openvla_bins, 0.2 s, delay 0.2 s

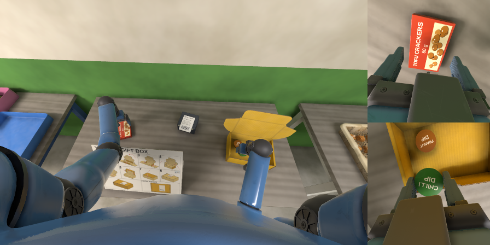R 325 157 802, 7 24 97, 98 18 -11, 53. L -402 17 952, 0 53 85, 96 -24 15, 94. Base. Camera 1668, 0 -53 -85

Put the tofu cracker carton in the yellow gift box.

128 128 128 128 128 128 138 128 133 137 128 128 128 254 128 128 128
